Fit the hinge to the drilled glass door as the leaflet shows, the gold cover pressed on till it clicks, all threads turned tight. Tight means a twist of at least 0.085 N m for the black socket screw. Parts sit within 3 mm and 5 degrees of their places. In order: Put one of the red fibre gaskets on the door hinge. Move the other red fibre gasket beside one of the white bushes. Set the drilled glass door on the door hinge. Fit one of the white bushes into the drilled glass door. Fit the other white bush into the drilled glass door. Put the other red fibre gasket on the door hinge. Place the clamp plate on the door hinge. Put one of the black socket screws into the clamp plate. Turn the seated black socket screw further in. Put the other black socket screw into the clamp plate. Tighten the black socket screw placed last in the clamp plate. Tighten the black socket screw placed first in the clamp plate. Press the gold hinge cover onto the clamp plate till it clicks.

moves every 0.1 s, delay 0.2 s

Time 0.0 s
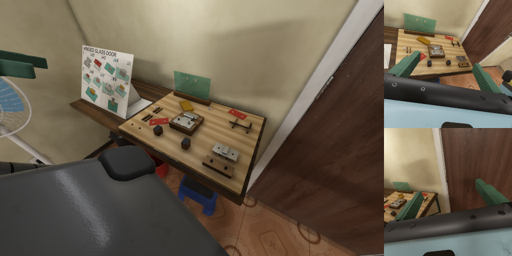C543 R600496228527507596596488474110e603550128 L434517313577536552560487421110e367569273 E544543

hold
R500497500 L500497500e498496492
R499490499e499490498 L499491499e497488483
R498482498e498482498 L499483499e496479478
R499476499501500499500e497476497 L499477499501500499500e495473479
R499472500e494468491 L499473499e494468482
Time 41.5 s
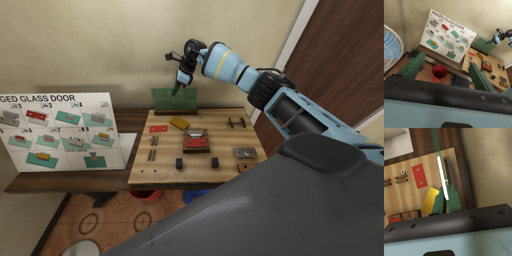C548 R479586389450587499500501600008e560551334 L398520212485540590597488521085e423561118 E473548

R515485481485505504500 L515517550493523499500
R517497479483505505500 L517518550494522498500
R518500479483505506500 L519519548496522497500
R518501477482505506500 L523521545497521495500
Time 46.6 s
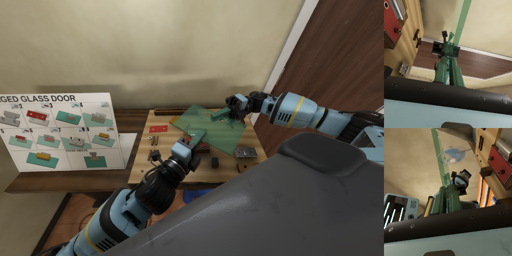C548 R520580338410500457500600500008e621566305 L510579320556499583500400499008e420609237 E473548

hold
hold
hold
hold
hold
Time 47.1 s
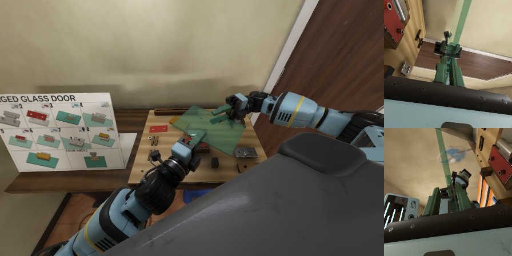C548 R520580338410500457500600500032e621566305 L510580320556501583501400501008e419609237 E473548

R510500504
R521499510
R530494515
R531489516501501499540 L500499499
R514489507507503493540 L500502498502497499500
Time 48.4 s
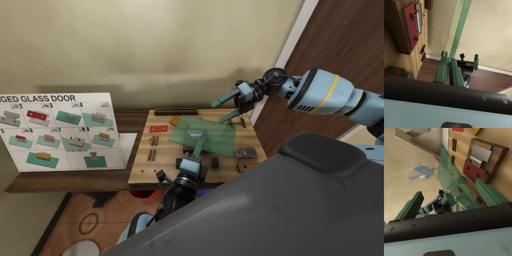C548 R523579340415548477541586530110e628551302 L508589317529501596500400500008e439622220 E473548

R486509495517506481500 L497521491501486500500e524503478
R486508495517507480500 L498521494501490500500e510501489
R486508496518507480500 L500517497501495500500e499500498
R486507496518507481500 L500510498e495500502
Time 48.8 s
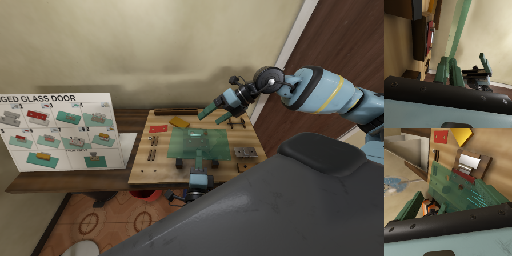C548 R517583337432574500566561544110e624553306 L507598313504501600500400501008e454625206 E473548

R487507496517507481500e455511532
R487508496517507481500e450509531 L500498500502500500500
R488509496516507483500
R491511496511505488500
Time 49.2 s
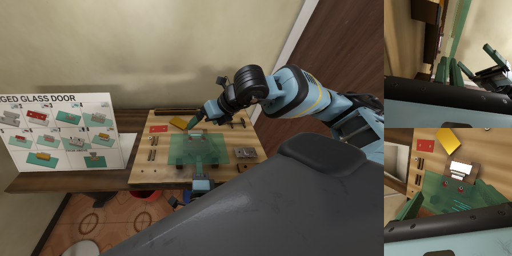C548 R511586335458587527584526547110e608558319 L507604312500501600500400501008e454625205 E473548

R495513498506503493500
R499509499503501496500
hold
hold
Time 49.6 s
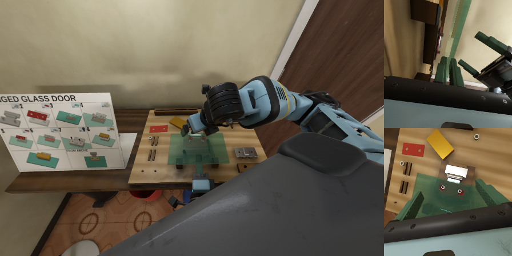C548 R507591334477587544590502543110e592562327 L507604312500501600500400501008e454625206 E473548

hold
hold
hold
L500497500
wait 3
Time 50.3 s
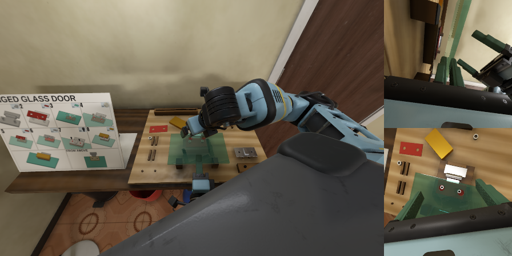C548 R507592334479587545590500543110e591563327 L507604312500501600500400501008e454625206 E473548

L499499500
L498501500
L496502500502500500500
L497503500
L499503500
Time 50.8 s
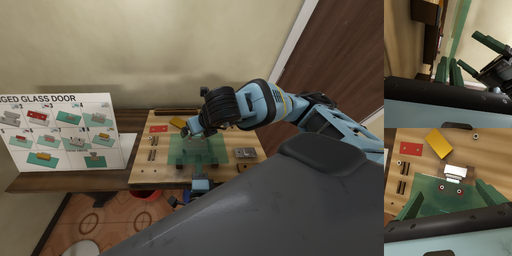C548 R507592334479587545590500543110e591563327 L506604312500501600500400501008e454625206 E473548

L500504500
L500504500
L500504500
L500504500
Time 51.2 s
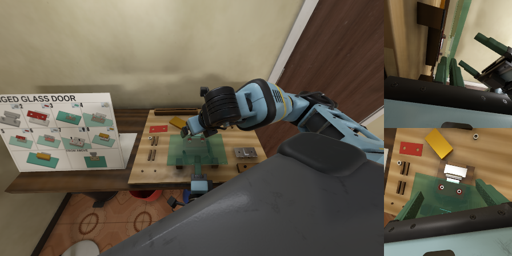C548 R507592334479587545590500543110e591563327 L505606313500500600500400500008e453626205 E473548

L500504500
L500504500
hold
hold
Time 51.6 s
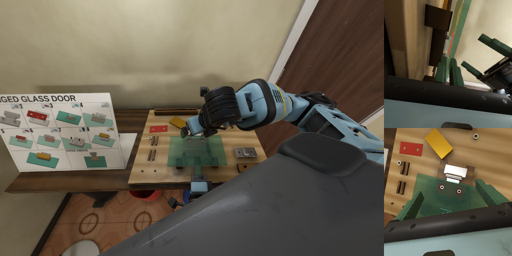C548 R507592334479587545590500543110e591563327 L505609313500500600500400500008e452626205 E473548

L500498500
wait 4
L500499499
hold
L501499500501500500500
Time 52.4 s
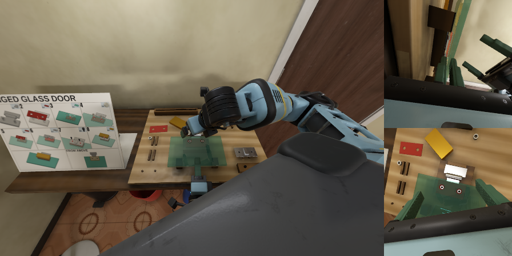C548 R507592334479587545590500543110e591563327 L505610313500500600500400500008e452626204 E473548

L500498500
hold
hold
L500499500501500500516
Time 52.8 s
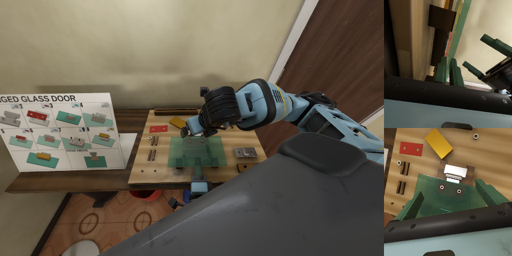C548 R507592334479587545590500543110e591563327 L505610313500501600500400501008e452626204 E473548

hold
hold
L500501500501500500500
hold
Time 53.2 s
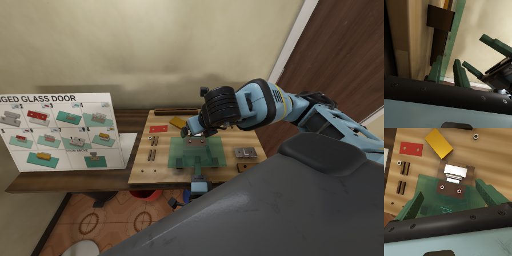C548 R507592334479587545590500543110e591563327 L505609313500500600500400500024e452626205 E473548

hold
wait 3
L500501500
hold
L500501500
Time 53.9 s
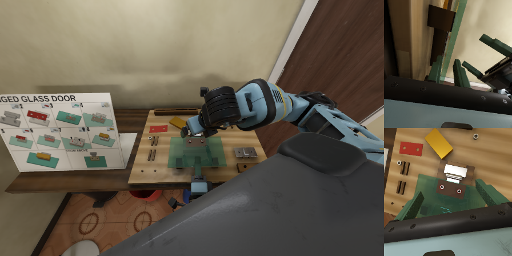C548 R507592334479587545590500543110e591563327 L506609313500499600500400499024e452626205 E473548

hold
hold
R502502510500501500460 L500500488
R503504522500501500460 L498501475500501500500
R505507533500502500460 L490503466500504500500
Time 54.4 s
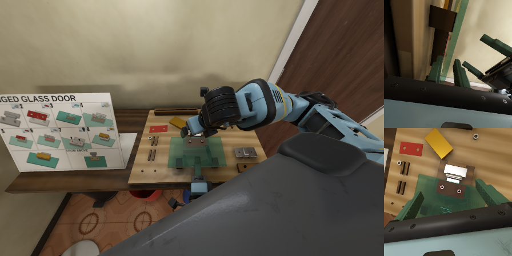C548 R507592334479587545590500543110e591563327 L505610313500499600500400499024e452626204 E473548

R506508541501502500460 L479505462500507500500e458499469
R507509547501502500460 L469507461500510500500e441493468
R507510549500503500469 L463509464501513500500
R508510551500503501500 L460510465501514499500
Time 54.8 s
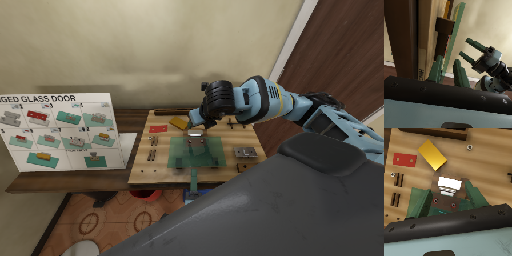C548 R509595347480587546591500541061e595562326 L501611299505500600500400500024e442626193 E473548

R507510550501502501500 L460509465500514499500
R508510548501502500500 L461509465500513500500
R507511542501502500500e494499503 L464508468501512500500e448460474
R504512530501502500500 L472507475501510500500
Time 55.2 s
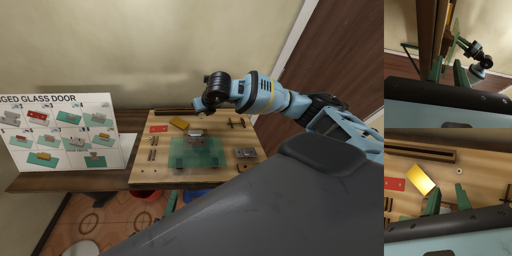C548 R512599369481587546593500537030e597563325 L484615283526499597499400500024e413616179 E473548

R502512517 L481505484500507500500
R501508507 L490502492
hold
hold
